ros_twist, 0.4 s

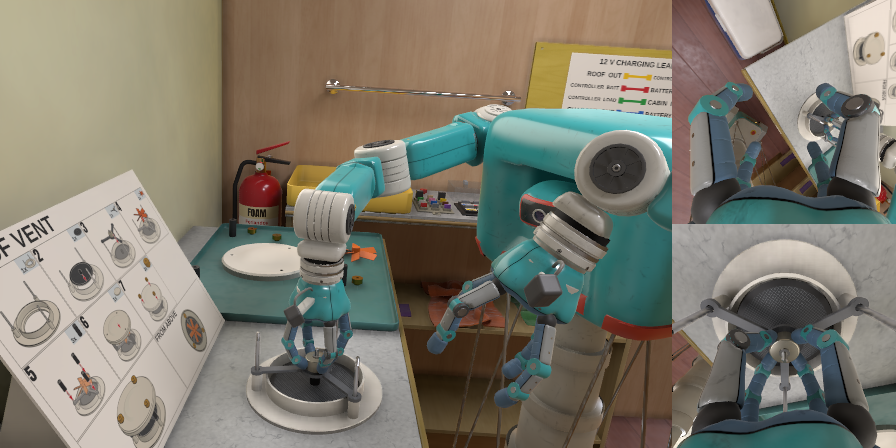R 523 46 51, 0 0 -100, 11 -99 0, 26, tips 0 -19 123, 20 0 122, 0 20 123, -19 0 122. L 437 293 190, 42 -19 -89, 91 5 42, 90, tips 0 52 124, 51 0 123, 0 -51 123, -51 0 123. Base. Camera 727 672 454, -32 -90 -29, -95 31 6

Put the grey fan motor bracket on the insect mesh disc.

right_twist: {linear: {x: 0.001, y: 0.000, z: 0.013}, angular: {x: 0.00, y: 0.00, z: 0.01}}
right_gripper: {position: 0.033}
right_thumb: {thumb_x: 0.000, thumb_y: -0.042, thumb_z: 0.016}
right_index: {index_x: 0.049, index_y: 0.000, index_z: 0.019}
right_middle: {middle_x: 0.000, middle_y: 0.053, middle_z: 0.020}
right_ring: {ring_x: -0.049, ring_y: 0.000, ring_z: 0.019}
left_twist: {linear: {x: 0.000, y: 0.000, z: 0.000}, angular: {x: 0.00, y: 0.00, z: 0.00}}
left_gripper: {position: 0.090}
left_thumb: {thumb_x: 0.000, thumb_y: 0.000, thumb_z: 0.000}
left_index: {index_x: 0.000, index_y: 0.000, index_z: 0.000}
left_middle: {middle_x: 0.000, middle_y: 0.000, middle_z: 0.000}
left_ring: {ring_x: 0.000, ring_y: 0.000, ring_z: 0.000}
cmd_vel: {linear: {x: 0.000, y: 0.000}, angular: {z: 0.000}}
